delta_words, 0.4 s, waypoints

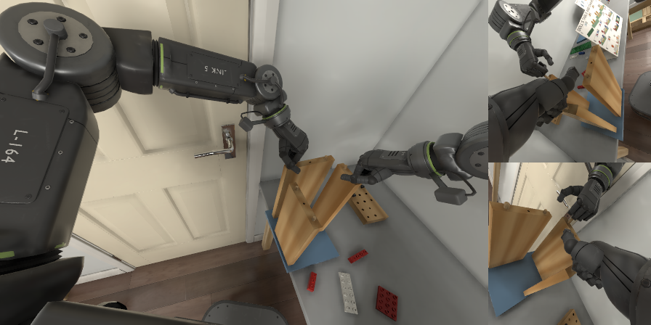R 271 338 245, -1 100 2, -68 -2 73, 0, tips 62 72 57, 17 35 53, 5 34 53, -8 32 49, -17 32 46. L 113 337 310, 0 100 0, -87 0 49, 0, tips 61 -72 58, 17 -35 53, 5 -34 54, -8 -31 49, -18 -31 46. Base. Camera 1399, 0 73 68, 100 0 0

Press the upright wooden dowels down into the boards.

R right 1 down 27 near 1 tipnear 1t499499501i500500500m499501500r500500500l500500500 L down 13 tipaway 0t500501501m498501501r500500500l500500500 B500500500
